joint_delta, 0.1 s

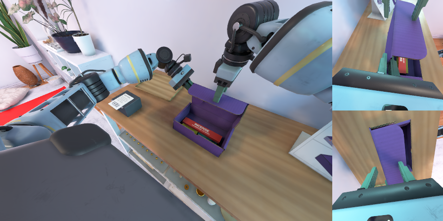R joints 128 -7 -77 55 -95 102 -24, 575 66 225, 9 0 -100, -99 8 -9, 58. L joints 102 44 -64 80 121 -69 -76, 608 164 167, 7 -82 -58, -96 9 -25, 6. Torso joints 370. Base. Head 34 46. Camera 193 45 473, 58 39 -72, 56 -83 0

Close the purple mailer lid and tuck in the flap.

R519490509468510514483496 L497512495521489510518519 B500500500 E500500
